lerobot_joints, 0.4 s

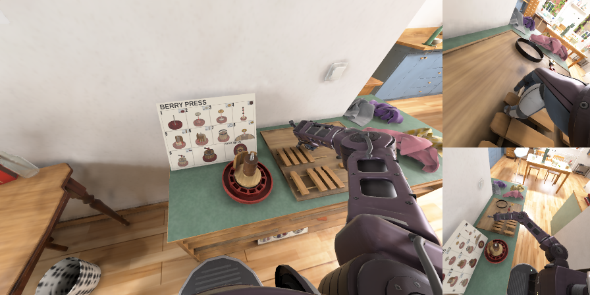R joints 81 51 -119 51 63 -55 116, 557 -523 824, 19 0 -98, 2 -100 1, 23, tips 13 15 105, 13 64 106, 5 37 62, -8 34 55, -18 33 50. Torso joints 660. Base. Camera 129 -18 1380, 67 -13 -74, -19 -98 0
{"j1.pos": 81.0, "j2.pos": 50.5, "j3.pos": -118.8, "j4.pos": 51.3, "j5.pos": 62.9, "j6.pos": -55.1, "j7.pos": 115.7, "grip.pos": 28, "thumb_x.pos": 12.9, "thumb_y.pos": 14.9, "thumb_z.pos": 104.6, "index_x.pos": 12.9, "index_y.pos": 64.2, "index_z.pos": 105.7, "middle_x.pos": 5.3, "middle_y.pos": 36.5, "middle_z.pos": 62.2, "ring_x.pos": -8.1, "ring_y.pos": 34.0, "ring_z.pos": 55.1, "little_x.pos": -18.1, "little_y.pos": 32.9, "little_z.pos": 50.1, "t1.pos": 659.6, "forward.pos": 0.0, "left.pos": 0.0, "turn_left.pos": 0.0}

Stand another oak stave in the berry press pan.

{"j1.pos": 81.0, "j2.pos": 50.6, "j3.pos": -118.8, "j4.pos": 51.4, "j5.pos": 62.9, "j6.pos": -55.0, "j7.pos": 115.6, "grip.pos": 19, "thumb_x.pos": 13.0, "thumb_y.pos": 19.9, "thumb_z.pos": 104.6, "index_x.pos": 12.9, "index_y.pos": 58.2, "index_z.pos": 105.7, "middle_x.pos": 5.4, "middle_y.pos": 36.4, "middle_z.pos": 61.9, "ring_x.pos": -8.1, "ring_y.pos": 34.0, "ring_z.pos": 55.2, "little_x.pos": -18.0, "little_y.pos": 33.0, "little_z.pos": 50.1, "t1.pos": 659.6, "forward.pos": 0.0, "left.pos": 0.2, "turn_left.pos": 0.0}
